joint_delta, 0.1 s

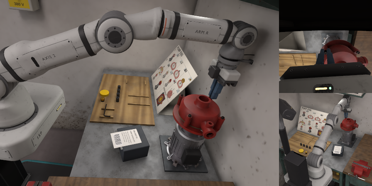R joints -8 60 32 0 88 -1, 789 108 292, 0 0 -100, 17 -99 0, 8. Torso joints 476. Base. Camera 507 -429 637, 1 82 -58, 99 7 11

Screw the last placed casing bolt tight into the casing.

R500499503500497552515
